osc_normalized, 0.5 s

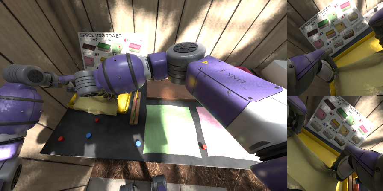R 516 88 78, 0 0 -100, 95 -31 0, 2, tips 15 30 124, 21 45 124, 5 48 125, -12 47 122. L 580 259 87, 0 0 -100, -95 31 0, 2, tips 15 -43 121, 21 -58 124, 4 -61 124, -13 -57 122. Base. Camera 168 -16 483, 61 -13 -78, -21 -98 0

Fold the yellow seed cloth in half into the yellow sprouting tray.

[0.068, -0.019, -0.049, 0.000, 0.000, 0.000, 1.00, 0.000, 0.000, 0.000, 0.000, 0.000, 0.000, 0.000, 0.000, 0.000, 0.000, 0.000, 0.000, 0.086, -0.024, -0.030, 0.000, 0.003, 0.013, 1.00, 0.000, 0.000, 0.000, 0.000, 0.000, 0.000, 0.000, 0.000, 0.000, 0.000, 0.000, 0.000, 0.000, 0.000, 0.000]
